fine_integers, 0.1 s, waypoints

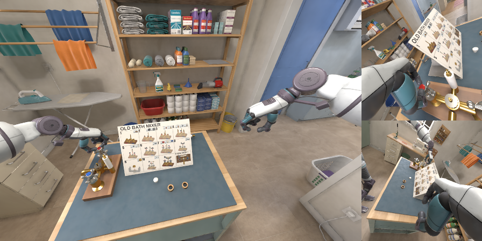R 473 -419 344, 0 0 -100, 32 95 0, 13, tips 24 35 134, 26 82 136, 9 54 93. L 667 361 169, -1 0 -100, -65 76 1, 4, tips 24 -40 133, 27 -74 135, 8 -56 79. Base. Camera 123 -16 708, 79 -15 -59, -18 -98 0
47336,-41889,34356,5142,30968,-48,1287,2447,3495,13355,2576,8210,13586,878,5432,9299,66729,36051,16920,10765,-29424,-63,425,2437,-4040,13320,2657,-7448,13550,847,-5561,7898,0,0,0

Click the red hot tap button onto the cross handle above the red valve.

47343,-41806,34331,5072,30980,-104,1328,2441,3495,13355,2567,8257,13584,798,5423,9272,66861,36217,16288,10583,-29500,-91,0,2582,-5160,12815,2873,-6431,13113,850,-5487,7959,28,3,-3
